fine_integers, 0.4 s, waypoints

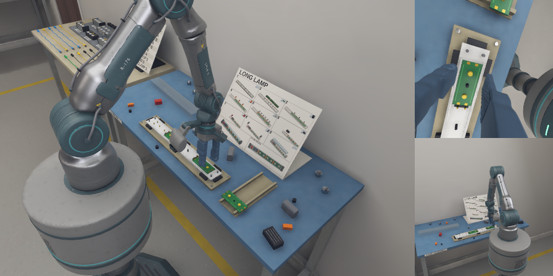R 393 -91 69, -19 -10 -98, -98 7 19, 45. Base. Camera -147 -682 853, 53 56 -64, 73 -68 1
39266,-9072,6872,20050,-21315,-831,4534,0,0,0

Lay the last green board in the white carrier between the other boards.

36389,-22853,7053,20485,-21806,-1691,4534,0,0,0
